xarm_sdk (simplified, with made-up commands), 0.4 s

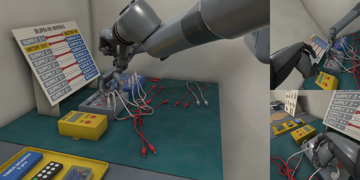R 580 -52 70, -38 46 -81, 86 50 -12, 1, tips 17 34 108, 25 58 109, 6 45 64, -14 43 56. L 503 119 260, 30 -33 -90, -63 64 -45, 7, tips 17 -30 108, 25 -63 109, 6 -44 75, -13 -40 66. Base. Camera 253 762 424, 26 -90 -35, -96 -28 0
right.set_servo_cartesian([580.2, -52.4, 69.6, -171.8, -35.5, 115.4])
right.set_gripper_position(5)
right.move_thumb(16.6, 34.1, 107.8)
right.move_index(24.9, 57.6, 109.3)
right.move_middle(5.6, 44.7, 63.7)
right.move_ring(-13.6, 43.1, 56.1)
left.set_servo_cartesian([503.1, 118.9, 259.7, -153.5, -0.7, -135.8])
left.set_gripper_position(64)
left.move_thumb(17.4, -29.9, 107.9)
left.move_index(25.4, -63.1, 109.1)
left.move_middle(5.6, -44.1, 75.0)
left.move_ring(-13.1, -40.3, 66.5)
base.move(0.0, 0.0, 0.0)

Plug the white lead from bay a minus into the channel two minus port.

right.set_servo_cartesian([580.3, -53.2, 79.3, -176.8, -21.2, 117.8])
right.set_gripper_position(32)
right.move_thumb(16.6, 31.9, 107.8)
right.move_index(24.9, 60.0, 109.3)
right.move_middle(5.6, 43.7, 67.7)
right.move_ring(-13.6, 41.1, 60.0)
left.set_servo_cartesian([502.4, 118.9, 260.1, -153.5, -0.6, -135.8])
left.set_gripper_position(66)
left.move_thumb(17.3, -29.9, 107.9)
left.move_index(25.7, -63.4, 109.0)
left.move_middle(5.6, -43.9, 74.7)
left.move_ring(-13.2, -40.6, 66.4)
base.move(-0.1, 0.0, 0.0)
